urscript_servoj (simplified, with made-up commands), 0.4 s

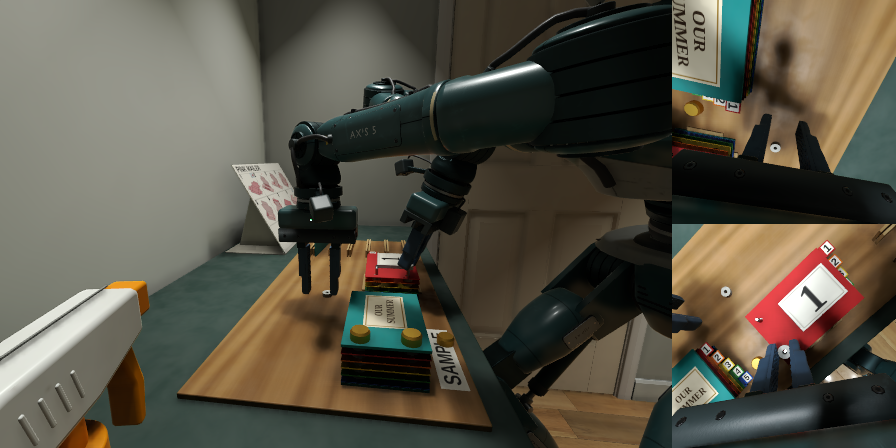R joints 94 18 -109 118 -107 91 150, 371 -81 720, 25 -28 -93, -74 -67 0, 15. L joints 80 -3 -89 55 81 -85 -49, 526 -53 698, -1 0 -100, 95 -30 -1, 32. Torso joints 215. Base. Camera 578 390 887, -17 -96 -21, -98 17 0
right: servoj([1.6446, 0.3154, -1.9076, 2.0678, -1.8609, 1.5962, 2.6228])
right: rq_move(220)
left: servoj([1.3906, -0.0603, -1.5611, 0.9526, 1.4162, -1.4868, -0.8618])
left: rq_move(181)
set_torso([0.215])
set_base([0.000, 0.000, 0.0000])

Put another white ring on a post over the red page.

right: servoj([1.6213, 0.3102, -1.9267, 2.0566, -1.8899, 1.5832, 2.6282])
right: rq_move(193)
